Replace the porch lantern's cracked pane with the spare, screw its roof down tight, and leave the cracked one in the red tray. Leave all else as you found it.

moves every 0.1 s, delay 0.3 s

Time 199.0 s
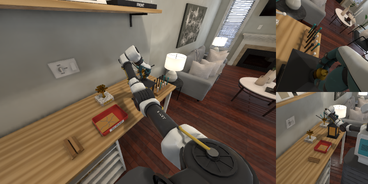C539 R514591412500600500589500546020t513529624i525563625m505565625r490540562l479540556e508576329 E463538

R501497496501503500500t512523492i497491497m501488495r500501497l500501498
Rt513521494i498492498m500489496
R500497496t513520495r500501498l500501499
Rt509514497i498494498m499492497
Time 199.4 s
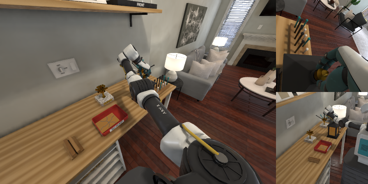C539 R515591412500600500598500520020t508528623i524562625m506566625r490541558l479540553e505564330 E463538

R500498497500498500500t502504499i499498499m500498499r500500501
R500498498500494500500t498499499i500500499m501502500l500499501
R500498499500485500500t498497499i500502499m501504500
R499498498500475500500t499495500i500504500m500506500
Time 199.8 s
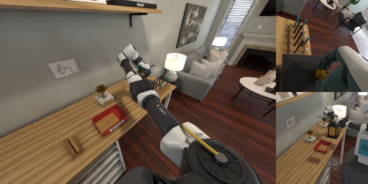C539 R515591412500600500598500520022t510527624i524564625m506565625r490542556l478541551e505565331 E463538

R500498497500471500500t503495500i500506500m500505500r500499504l500500502
R501497497500480500500t505498501i499505501m500502500l501498503
R500497498500491500500i499502500l501499505
Rt503501500m499499500r500500502
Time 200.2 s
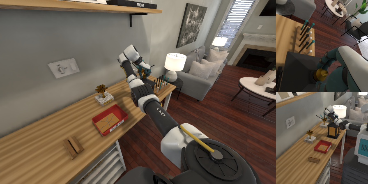C539 R515591412500600500592500539028t509524623i524566625m507569625r490541558l478540552e507573329 E463538

Rt502501500r500500502l500501503
Rr500500502l500500502
Rt501504500i500496500m500495500r500500504l500500502
Rr500500503
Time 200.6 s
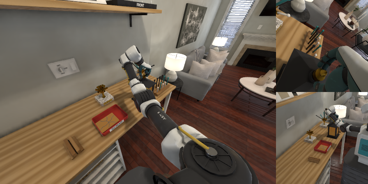C539 R514590412500600500583500555033t514522624i524570625m506571625r490540562l479539557e509579329 E463538

Rt500504500m500495500
Rt500503500i500496500m500496500
Rt500498500m501500500
Rt500505499i500499500m500497499
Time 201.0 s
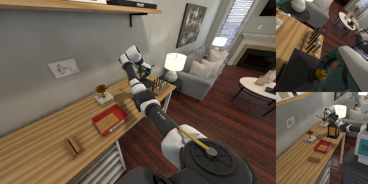C539 R514590412500600500584500555027t515525624i524567625m506567625r490540566l478539559e509579329 E463538

Rt502520494i499493498m499490496r500500498l501500498
Rt503528491i498488496m499486494r500500497
R500498498500505500500t503526491l501500497
R501498498500514500500i498487495m500486494r500500497
R501498498500523500500t503527490i498486495m500485494r500500497l501500497
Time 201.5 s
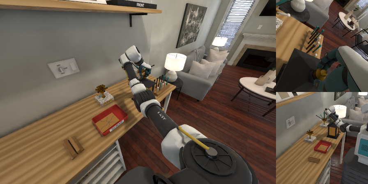C539 R514591412500600500584500555022t515528624i524565625m506565625r490540564l479539558e509579329 E463538

R500498498500527500500t505531488i498485495m499483493
R500498498500524500500t508536484i497483494m499480491r500500497l500500498
R501498497500514500500i497485495l500500498
R501498496t513535485r499500497l500500498
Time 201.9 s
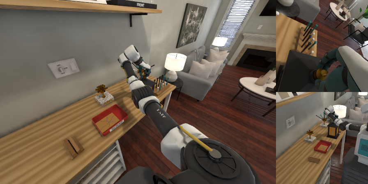C539 R515591412500600500595500531020t510529624i524563624m507566625r491540561l480539555e506569330 E463538

Rt514532487i497488496m498481492l500501498
Rt515529489i497489496m497484493r500501498
Rt513523492i498492497m498487495r500501499
R500498496500500500500t505510498i499496499m499494498
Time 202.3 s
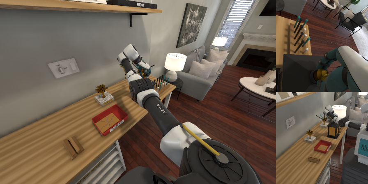C539 R515591412500600500598500520020t508529623i524562624m508566625r490540558l479539553e505563330 E463538

R501497496500499500500t500499500i500501500m501500500r500499501l500499501
R501496496500497500500t499497500i500502500m501502500
R501495496501495500500t500496500i500504500m501504500
R500486496504490498500t503487500i500514500m500514499r500500503l500500502
R499474496508485497500t505484500i499520500m499515499r500500503l500500503
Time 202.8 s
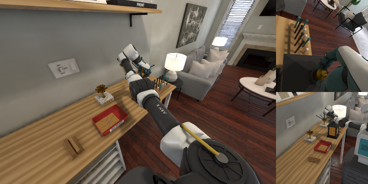C539 R515590412500600499598500522024t508527624i525564625m508567626r490540558l479540552e505564330 E463538

R499464494512481496500t505488500i499514500m499510499r500499503l501499503
R499461490513479495500t504495500i499505500m499504500r500501504l501499503
R499468479512481495500r500501504
R497480467510484496500t502500501l500500502
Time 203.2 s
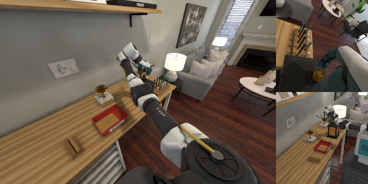C539 R515584412502600507593496537052t511513624i524580625m507581625r490540561l478539555e507575329 E463538

R496488457508487497500r500500502
R496490449508487497500l500500501
R496491449507488498500l500500501
R497493457506490498500l500501501
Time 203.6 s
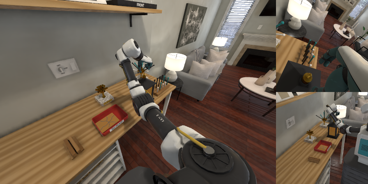C539 R514573404504597524580483557057t514511624i524582625m507583625r490540565l479538558e509590324 E463538

R498495472504494499500
R499497486
hold
hold
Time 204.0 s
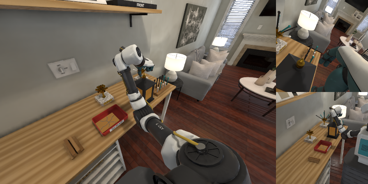C539 R513571388503594533571475566056t515511625i524582625m507583625r491540566l479539559e509599319 E463538

hold
hold
hold
R499498498
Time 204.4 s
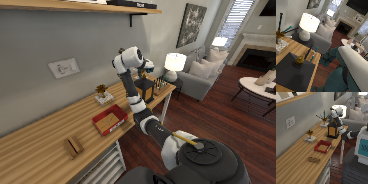C539 R513570385503594534569474567056t515511625i524582625m507583625r491540566l479539559e509601317 E463538

R498497498
hold
hold
hold
hold
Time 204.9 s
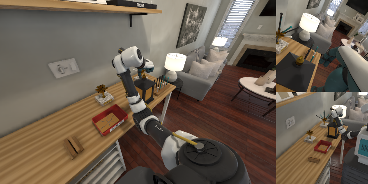C539 R512570385503594534569474567056t515511625i524582625m507583625r491540566l479539559e509601317 E463538

hold
hold
hold
hold
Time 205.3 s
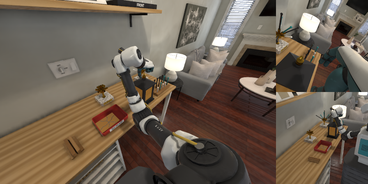C539 R512570385503594534569474567056t515511625i524582625m507583625r491540566l479539559e509601317 E463538

hold
hold
hold
hold
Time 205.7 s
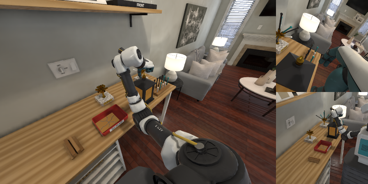C539 R512570385503594534569474567056t515511625i524582625m507583625r491540566l479539559e509601317 E463538

done
